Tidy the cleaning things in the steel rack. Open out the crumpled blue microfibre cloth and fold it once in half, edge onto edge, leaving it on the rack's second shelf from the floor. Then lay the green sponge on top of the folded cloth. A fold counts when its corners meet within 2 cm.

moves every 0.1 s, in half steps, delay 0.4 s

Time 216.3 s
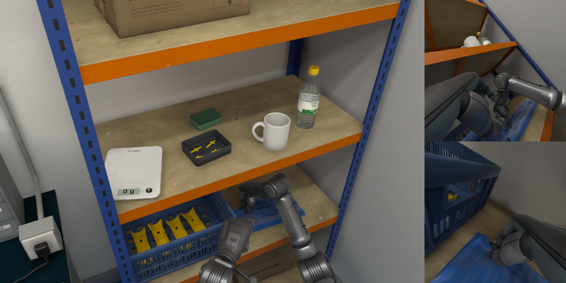C538 R526782500487599495451498587000t518545650i519565650m508552588r488548579l475546571e584789434 L524741439528570566472571436025t518474648i518414649m507448589r488452579l475454571e482802375

R496474494501494503500m500500496r500500496l501501497
R494474493500492504500m500500496l501501497
R492476493499492504500m500500496r500500497
R490484492499492504500m500500496r500501497l500500497
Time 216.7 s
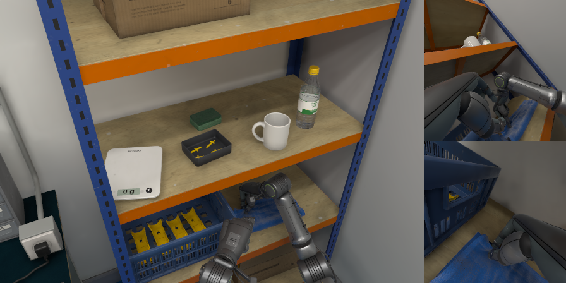C538 R527781500487599495450498586000t518546649i519566651m508552585r488548575l475547568e584788434 L524741439528570566472571436025t518474648i518414649m507448589r488452579l475454571e482802375

R490488492499492504500m500500496r500501497
R492492493r500501497l500501497
R496494494499496502500m500500497r499501497
Rm500501497l500501498
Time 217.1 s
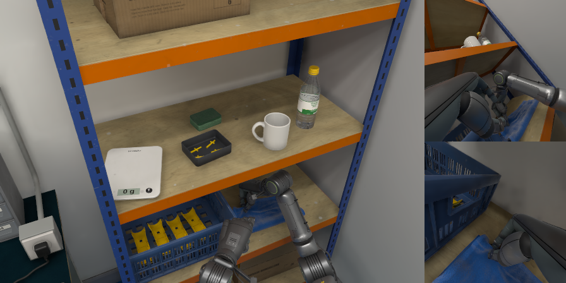C538 R525778499485599494446497584000t518546649i519566651m508552580r489548572l475547565e584785435 L524741439528570566472571436025t518474648i518414649m507448589r488452579l475454571e482802375

R499498497r499501498l500501498
Rm500501499r500502499
Rr500502499l500501499
hold
